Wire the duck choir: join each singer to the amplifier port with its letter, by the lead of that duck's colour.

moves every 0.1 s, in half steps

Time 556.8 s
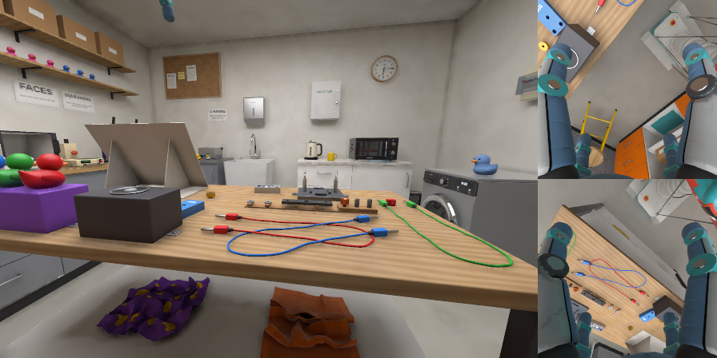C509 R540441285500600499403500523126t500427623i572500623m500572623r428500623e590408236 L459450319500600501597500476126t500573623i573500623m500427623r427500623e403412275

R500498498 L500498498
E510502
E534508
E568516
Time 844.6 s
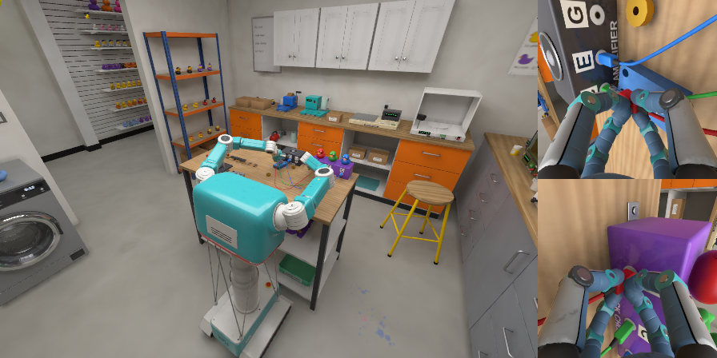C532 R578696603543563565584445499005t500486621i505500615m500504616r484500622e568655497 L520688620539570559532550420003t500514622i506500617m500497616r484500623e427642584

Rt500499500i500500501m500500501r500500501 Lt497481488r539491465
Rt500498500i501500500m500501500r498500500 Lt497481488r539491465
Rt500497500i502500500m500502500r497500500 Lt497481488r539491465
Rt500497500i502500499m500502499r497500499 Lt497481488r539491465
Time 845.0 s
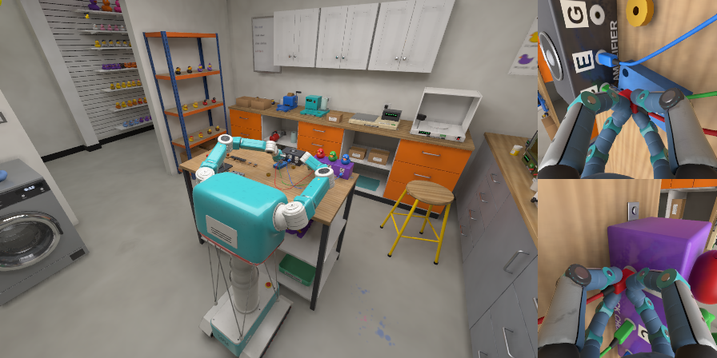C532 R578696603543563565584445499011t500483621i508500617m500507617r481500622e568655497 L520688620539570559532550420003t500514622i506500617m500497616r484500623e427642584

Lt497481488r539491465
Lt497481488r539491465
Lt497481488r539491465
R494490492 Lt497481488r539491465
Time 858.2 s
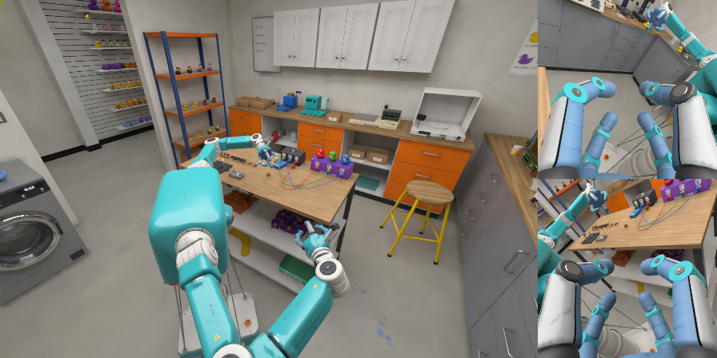C532 R531640387490519598530594484040t500473623i527500623m500527623r473500623e481644292 L502640513535520408480406472036t500525623i525500623m500476623r475500623e410643576

L502500500 B539490473
B544489464
B549489457
B554488451
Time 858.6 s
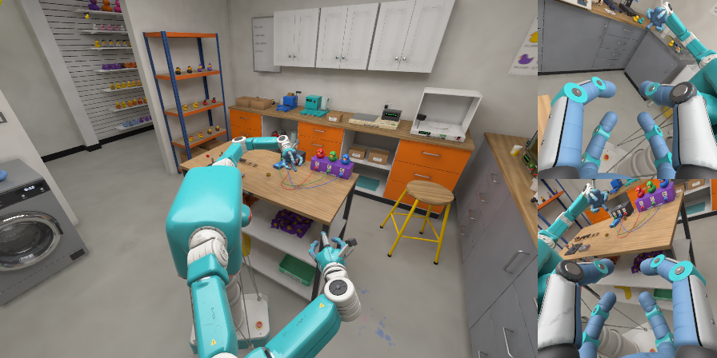C532 R542640373507519598527594480040t500473623i527500623m500527623r473500623e477644288 L534640502519520404476406476036t500525623i525500623m500476623r475500623e451643580

B558487447
B560486442
R500498498 B562485439
L500498498 B564484439
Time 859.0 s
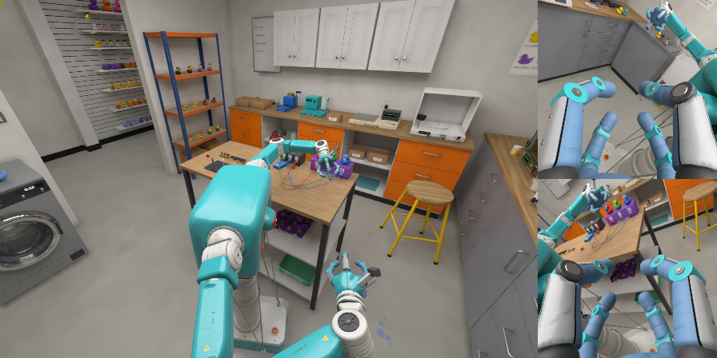C532 R553640352528519594522594474040t500473623i527500623m500527623r473500623e470644284 L575640480497520402471406482036t500525623i525500623m500476623r475500623e510643574

B564482438
B563481438
L498496500 B561480441
B559478445
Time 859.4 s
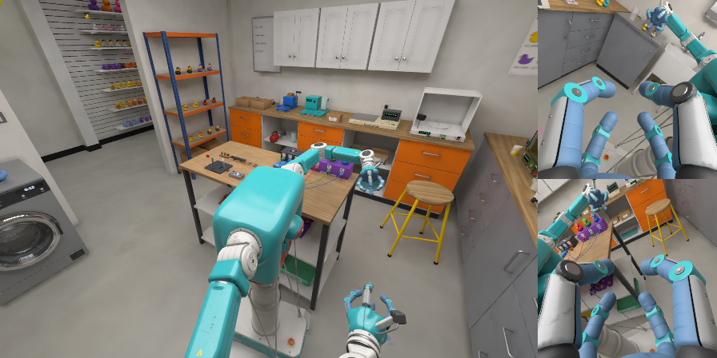C532 R560640328550519585515594470040t500473623i527500623m500527623r473500623e463644281 L611640447474520406468406489036t500525623i525500623m500476623r475500623e571643554

B556477447
B552476452
B547474459
B542473466
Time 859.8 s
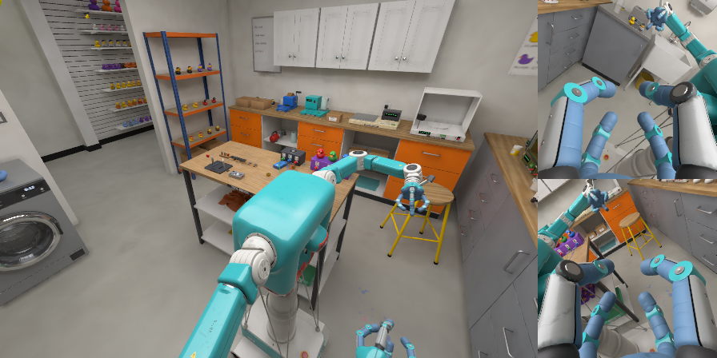C532 R561640307566519573509594467040t500473623i527500623m500527623r473500623e457644281 L635640413455520413466406496036t500525623i525500623m500476623r475500623e618643525

B536472473
B530470481
L498496504 B524469490
B518468499
